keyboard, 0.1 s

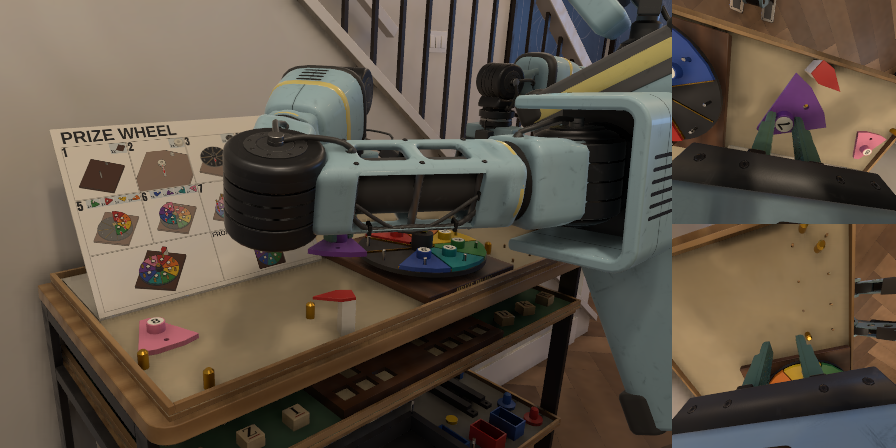R 328 268 1159, 0 100 0, 63 0 -77, 33. L 11 271 821, -1 100 -1, -74 -1 -67, 24. Base. Camera 408, 1 30 95, 100 -2 0

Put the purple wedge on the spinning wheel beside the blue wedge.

L> d15 f2 w20 e7 x11
